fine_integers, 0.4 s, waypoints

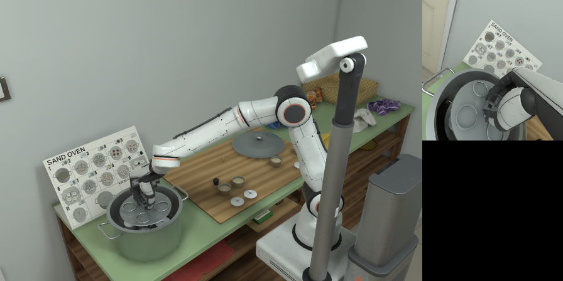R 521 415 184, 1 0 -100, 100 4 1, 20, tips 21 46 176, 33 87 178, 9 88 177, -15 61 80, -31 59 72. Base. Camera -504 925 1110, 67 -54 -51, -64 -77 -2
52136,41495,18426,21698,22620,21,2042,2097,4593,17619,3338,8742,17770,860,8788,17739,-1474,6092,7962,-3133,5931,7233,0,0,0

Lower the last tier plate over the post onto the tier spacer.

52504,41384,17924,22345,22250,60,667,2363,6204,17121,3167,7747,17470,810,8001,17417,-1508,6141,7923,-3020,5827,7291,-20,1,0
